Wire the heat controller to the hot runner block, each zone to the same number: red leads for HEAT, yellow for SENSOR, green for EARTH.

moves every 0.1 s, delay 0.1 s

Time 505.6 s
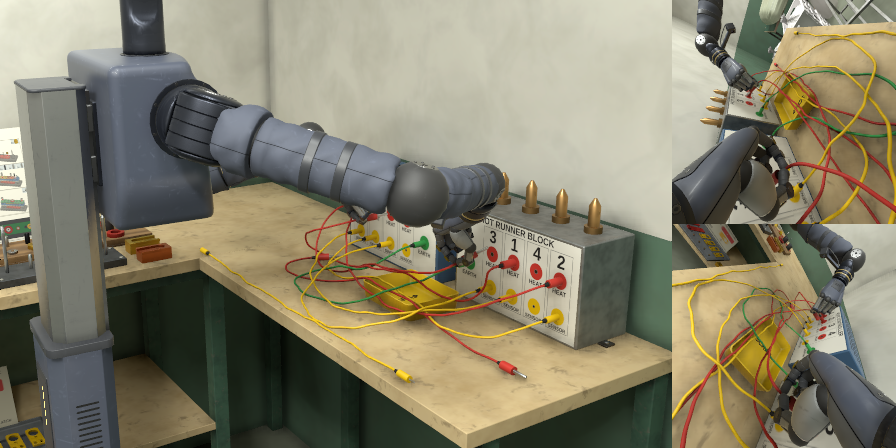C516 R560638656525595517442501581000t518537607i519552609m507543569r490541562l479540556e530577561 L515638727536590523446500584000t518461606i519449608m507455563r490457556l478458551e413617733

R508507505493493508500 L505501502498492503500
R507504505495495505500 L505500502498494502500
R506501504497497502500 L505499502
R505498503 L504499502500499500500
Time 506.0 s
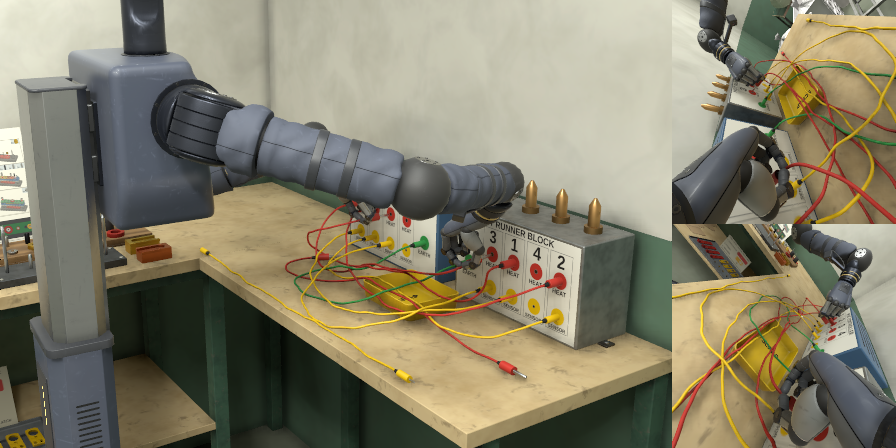C516 R563641658513599509433502575000t518537607i519552609m507543569r490541562l479540556e532578575 L517638728530592524437501577000t518461606i519449608m507455562r490457556l478458551e416618732

R504496503 L504500503
R504494502 L504500503
R503495502 L504500502
R501496501t500506497i501494496 L503500502
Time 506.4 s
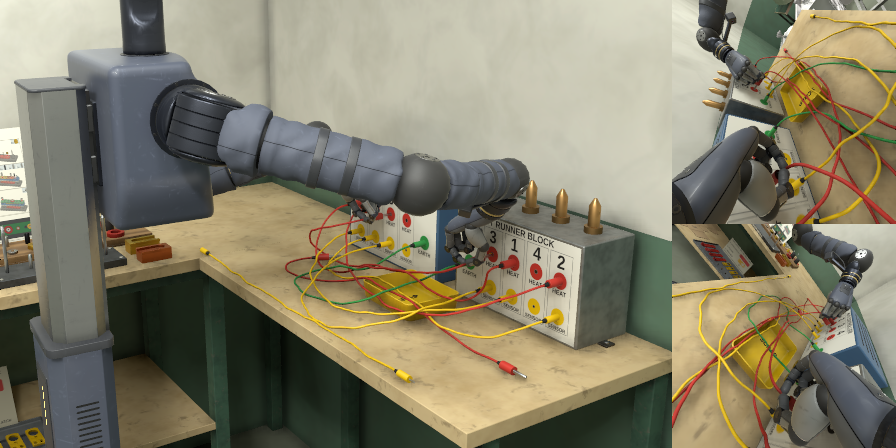C516 R565639659513599508433503574000t518537607i519552609m507543569r490541562l479540556e532577577 L519638729530592524436500577000t518461606i519449608m507455562r490457556l478458551e417617732

R500497500i502493495r500500499
Rt501507496i502492495m500500499l500500499
hold
Rt500508495i500492494r500501499l500501499
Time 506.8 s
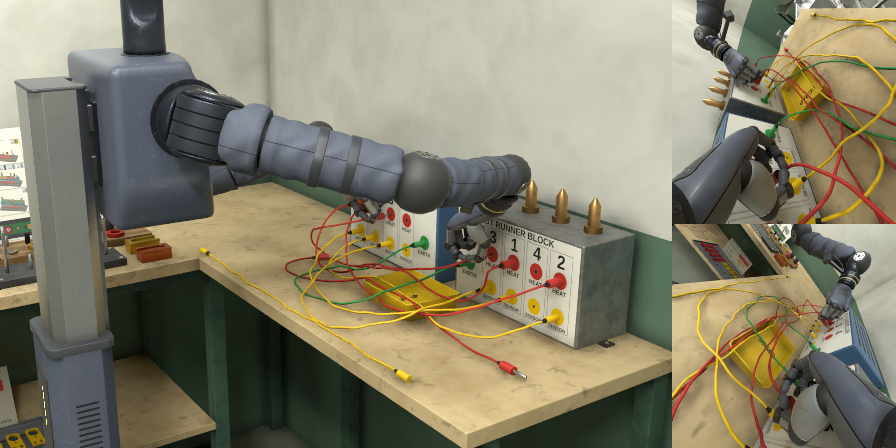C516 R565638659513599508433503574000t519537607i522551609m507543569r490541562l479540556e532577577 L519638730530592524436500577000t518461606i519449608m507455562r490457556l478458551e418617732

Rt499509495m500500499r500501499l500501499
Rt500510495i500491494r500501498
Rm500501498l500500499
R500500501t501511494i502489493 L501499500
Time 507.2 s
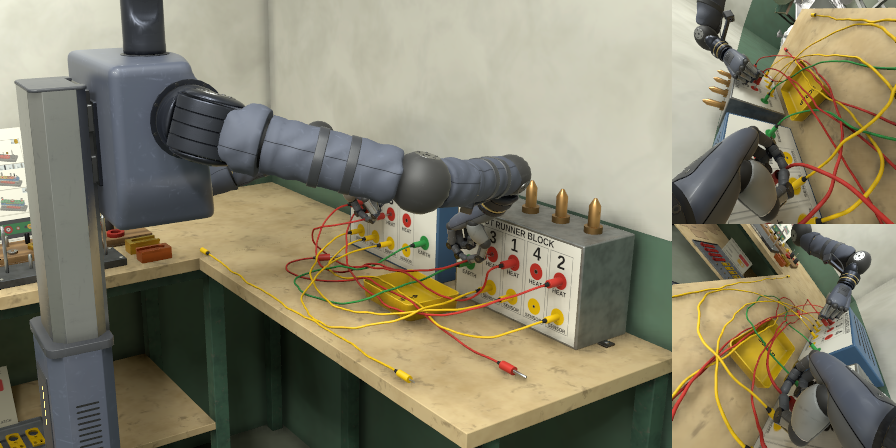C516 R565638659513599508433503574000t518537607i519552608m507543568r490542560l478541555e532577577 L519638730530592524436500577000t518461606i519449608m507455562r490457556l478458551e418617732

R502500502501500499500 L503500501
R505500503502500497500t501512493i502488492m500500499r500500499l500500499 L506500503501500499500
R509500505504500494500t501513493i502488492 L509500506501500498500
R512500507505500493500t501513492i502487491m500500499 L512500508501500497500t502483490i503516488
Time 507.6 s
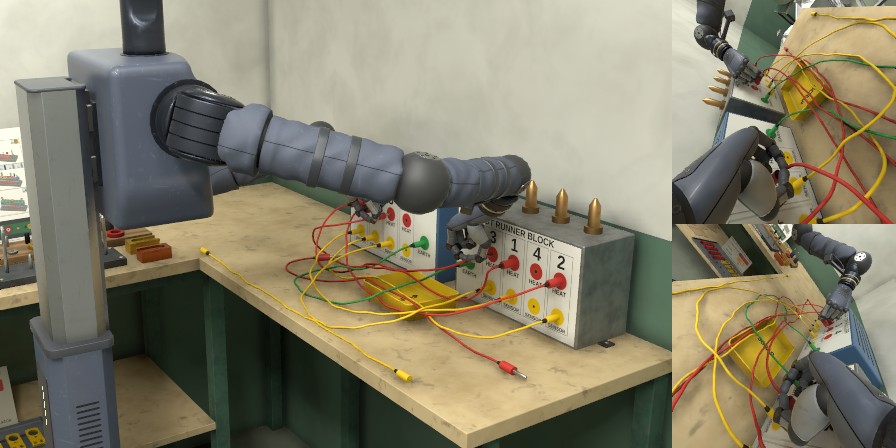C516 R566639660515598509433503574000t518538607i520552608m507544566r490542559l478540554e532577577 L520639730530592524437500577000t518461606i520449608m507455562r490457556l478458551e419617732

R514500509504500493500t501514492 L514501510502500497500t502486492i503513490m500500501
R515500510504500493500i503486490e500499502 L515500510t501489495i502511493m500500502r500500501l500501501
R518499511505501493500t501515491m500500501e501497502 L517500512502499498500t500492496i501508495m500501504r500501503l500501503
R519500511504501494500t501516491l501500501 L518501513501499497500t500495498i501505497m500501504r500501504l501502503
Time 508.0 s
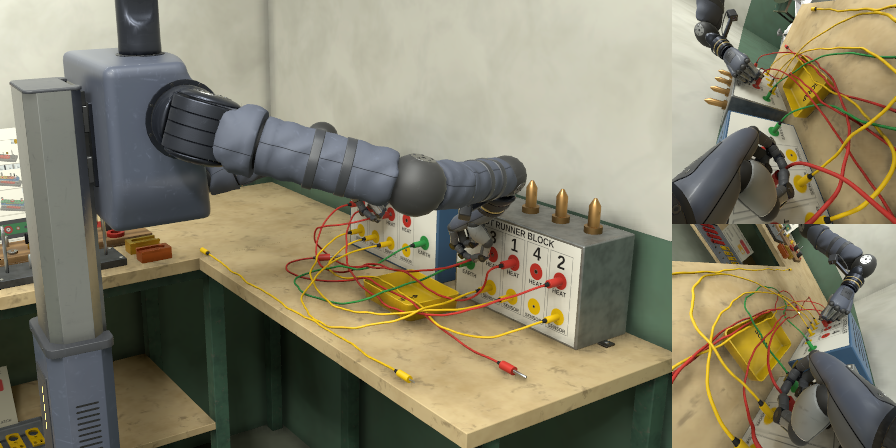C516 R568638662524596515433505574000t518538607i519552608m507544565r490542559l478540553e532578577 L523638732533591526437501578000t518462606i519450608m507455563r490457557l478458551e421616731

Rt501516490i503485489r500500501 L514501509m500501505r500501504l501501503
R508499505t501517490m500500501 L507500505l501501503
R505499503t501517489i503484488 L504499504t500493498i500505497r500501502
R503499502t501518489 L502500502i500506496m500500501
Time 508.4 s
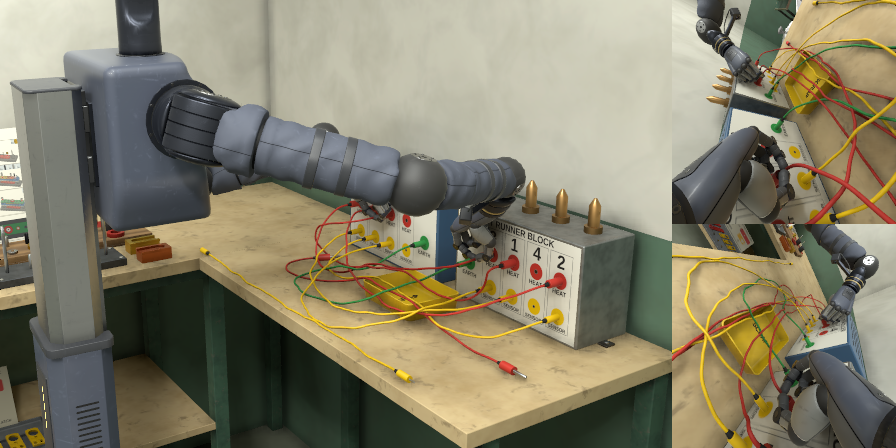C516 R570639663529594518433506574000t518538606i519552608m507544566r490542559l479540554e532578576 L525638733535590527437501577000t518463606i520450608m507457569r490459561l479460555e421616731

R503499501t502518488i504483487 Lt501492497i501507496
hold
Rt502519487i504482486 L503499503t501490496i502508495
hold
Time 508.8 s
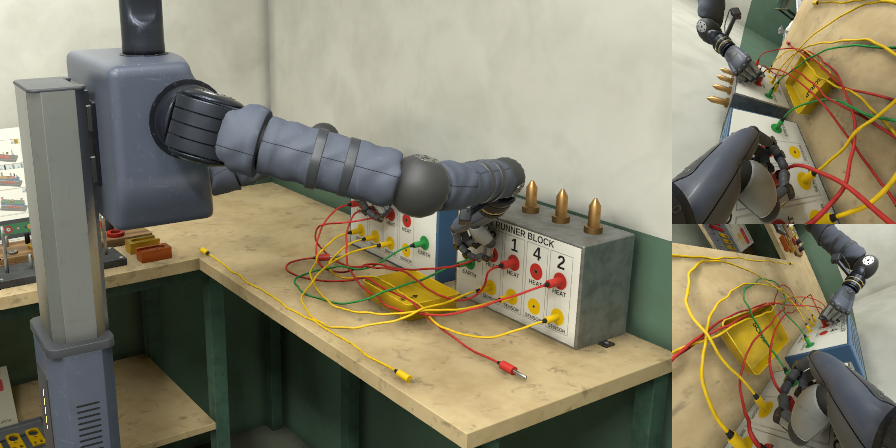C516 R570639663529594518434506574000t518538606i519552608m507544567r490542560l479540554e532578575 L525638733535590527436502577000t518462606i521450608m507457570r490459562l479460556e420616732

hold
R503498502t501512493i502490492m500500502r500499502l500500501 Lt501495498i501502497m500500501r500500501l500500501
Rt500501498i500503497m500498504l500499504 L502500502t500502500i499494499m500500502r500500502l500500502
R502499501t499494500i498510500m499500506 Lt500506500i499489499m500501503
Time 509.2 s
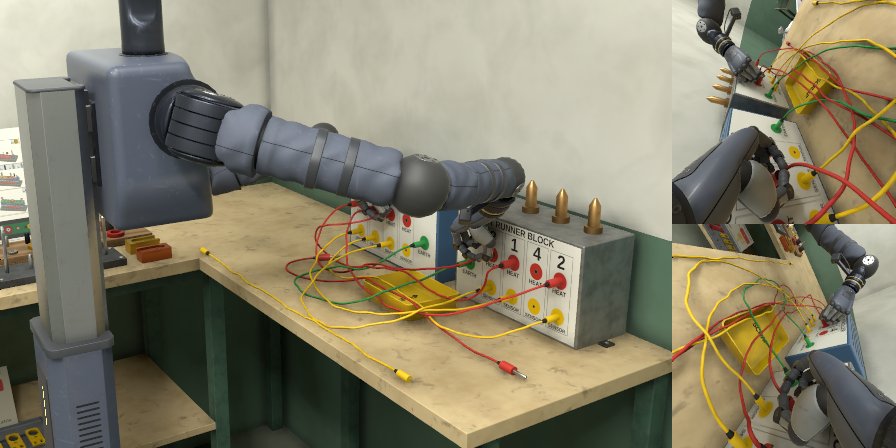C516 R570639663529594518434506575000t518538606i520552608m507544568r491541561l479540555e532578575 L524638733535590527437501577000t517462606i519449608m507457570r490459563l479460557e420616731

R501498501t499493500i498511500m499500505r499500502l500499504 L501499501t500506501i498489500m500500502r500500502l500500502
R499496500t498493501m500500502l500500502 L499497500t500506501i499493501m499500502r500500502
R497493497500502500500t500498500i500502500m500500501r500500502 L495493500500499500500t500502500i500498500
R494489493501505499500m500500501r500500502 L489489501501496500500
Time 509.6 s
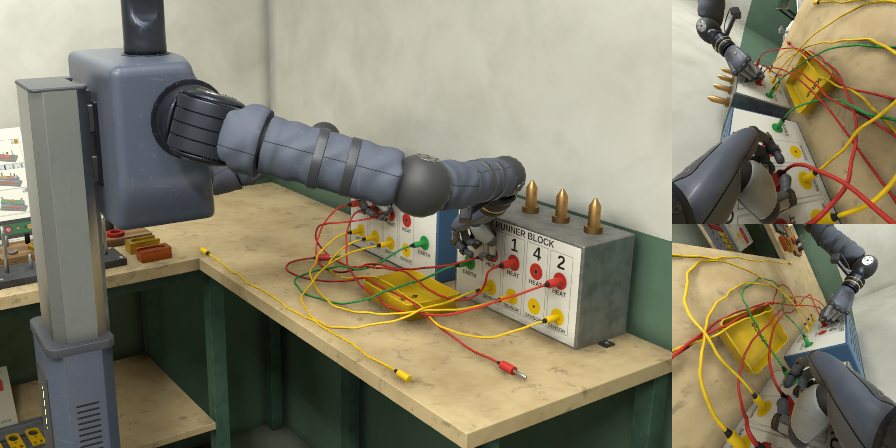C516 R570638663529594518434506575008t517531606i518563608m506543573r490541563l478539559e532577574 L525638733535590527436502577007t517469607i518437608m506457573r490459566l479460559e420616732

R490487487500509498500t500501500r500500502 L481486502501493500500t500499500i500501500
R485488480500514498500r500500502 L470485503501488500500
R480492474500518498500 L460487506501483500500e465508501
R476499468500522497500r500499501 L452492506501479500500e458510497
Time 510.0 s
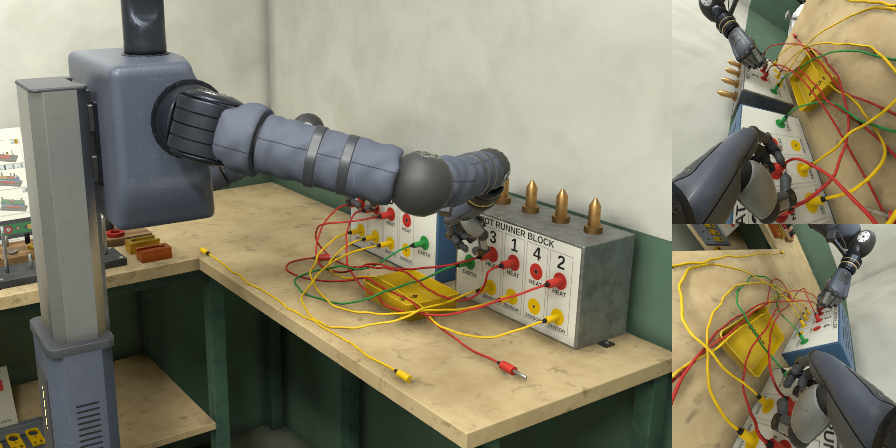C516 R565633654535593512451508587006t517532606i518562608m506543574r490541566l478539559e530572558 L512631735530589534424500565006t517468606i518438608m506457574r490459566l479460559e409618733

R473506465501524497500 L446497506501477500500e453509494
R470512464501525497500 L444502506501476501500e450508490
R469515465500525498500 L444506506501476501500e449507485
R470515465501525497500 L444511507502477501500e448506481
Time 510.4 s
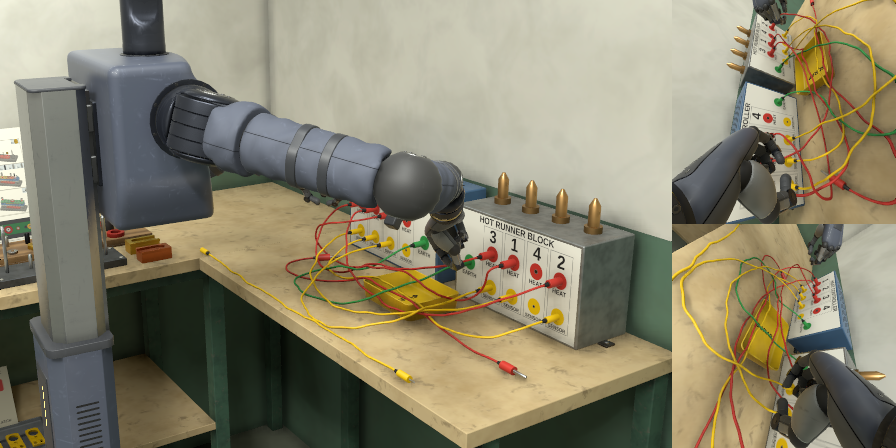C516 R554636640541591500481508598006t517532606i518562608m506543574r490540566l478539559e525570544 L491631738518589542408500539006t517468606i518438608m506457574r490459566l479460559e393621731

R472515464501525497500 L445516506502479500500e448505476
R472515464500526497500 L445519506502480500500e448503470
R472515464500526496500 L446521506501480501500e449499465
R473514465500526496500 L446523507501480501500e452496460
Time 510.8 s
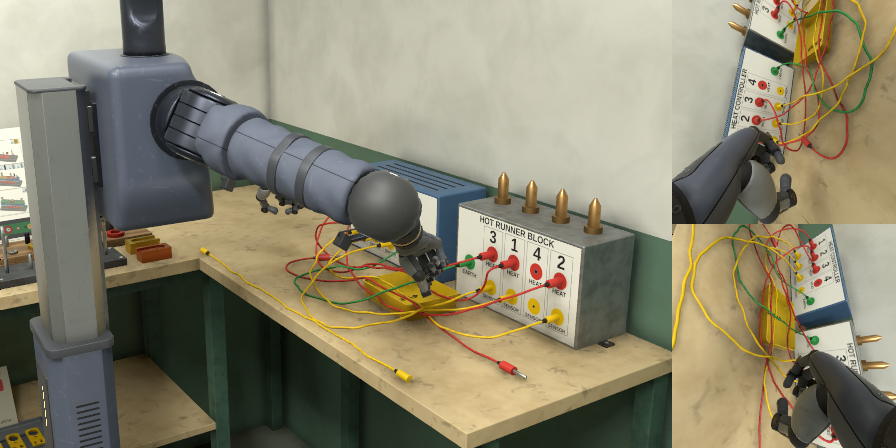C516 R542642624542589485518508598006t517532606i518562608m506543574r490540566l478539559e516573532 L466637740504588548400500508006t517468606i518438608m506457574r490459566l479460559e370623720

R473514465500525497500 L446523507501481501500e455495454
R474515465500525497500 L446523507502481501500e459493451
R476515466500525496500 L449523508502480501500
R482516470500525496500 L454522512502480501500
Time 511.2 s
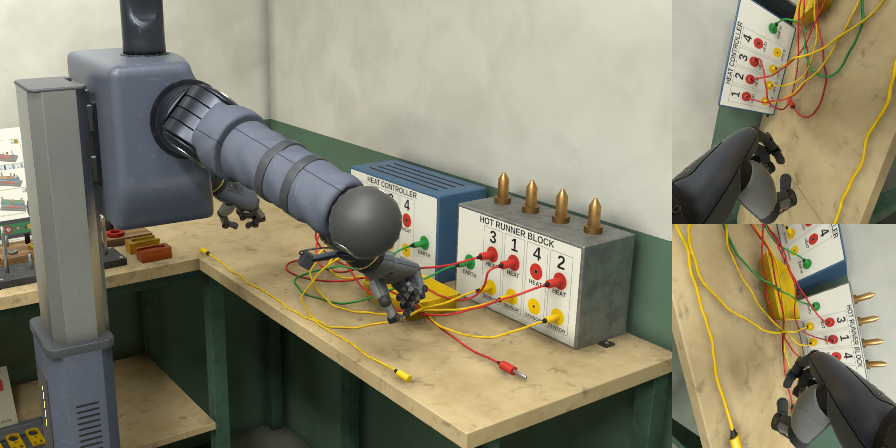C516 R530649608538588471553505585006t517532606i518562608m506543574r490540566l478539559e510577526 L443647743490587548402500479006t517468606i518438608m506457574r490459566l479460559e350620701

R489516475500524497500 L461521517501480501500
R496515482500522497500 L471518519501481501500
R501512487500518497500 L480514518501484500500
R503508492499513499500 L488509515501489500500
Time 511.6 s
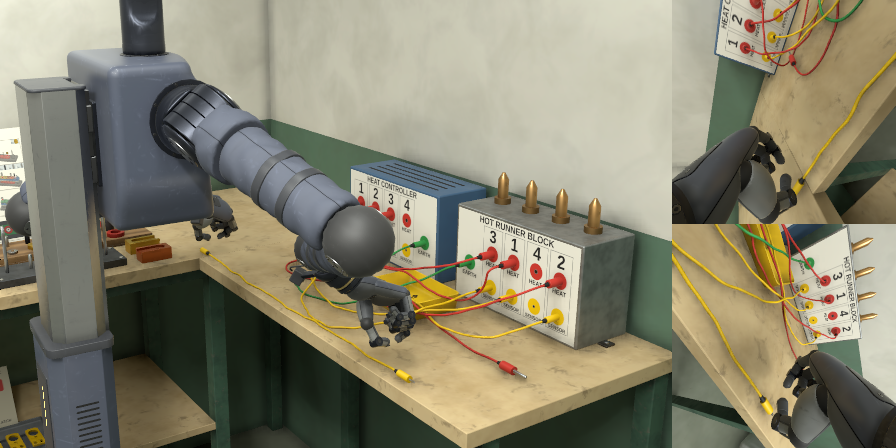C516 R526655598531586460579501562006t517532606i518562608m506543574r490540566l478539559e508584527 L427655750476586544412500452006t517468606i518438608m506457574r490459566l479460559e345619685

R503505496499508499500 L493506509501493500500
L497503504
R500501499500501500500
hold
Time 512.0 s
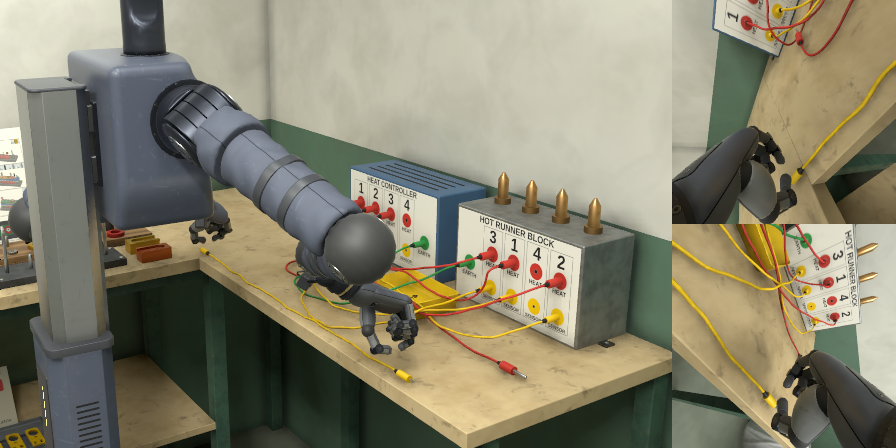C516 R526657596527586456585500553006t517532606i518562608m506543574r490540566l478539559e509587529 L424657753472586543417500445006t517468606i518438608m506457574r490459566l479460559e347621682

hold
hold
R500500501e493507497
Re486513494
Re483514492
